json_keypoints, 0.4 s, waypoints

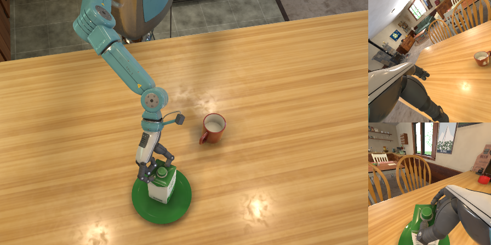R 599 -670 194, 60 -13 -79, -21 -98 1, 31, tips 17 15 109, 16 78 110, 6 44 68. L 466 -77 397, 0 0 -100, -100 0 0, 96, tips 15 12 123, 21 -106 124, 4 -106 125. Camera 819 -988 1246, -21 42 -88, 84 53 5
{"right": {"points": [528.0, -654.4, 288.7, 604.8, -645.4, 193.5, 594.1, -695.2, 193.7], "thumb": [16.7, 14.6, 109.1], "index": [16.0, 77.5, 109.5], "middle": [6.4, 43.6, 67.5]}, "left": {"points": [466.6, -76.9, 517.0, 408.4, -77.1, 397.1, 524.4, -77.1, 396.9], "thumb": [15.2, 11.9, 123.1], "index": [21.2, -105.7, 124.2], "middle": [4.1, -106.2, 125.3]}}

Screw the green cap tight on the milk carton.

{"right": {"points": [528.0, -654.2, 288.9, 605.7, -641.1, 193.7, 593.2, -699.2, 194.0], "thumb": [14.2, 8.6, 115.8], "index": [15.0, 84.5, 116.5], "middle": [6.4, 43.5, 73.5]}, "left": {"points": [466.8, -76.7, 516.6, 408.6, -76.9, 396.7, 524.6, -76.9, 396.5]}}
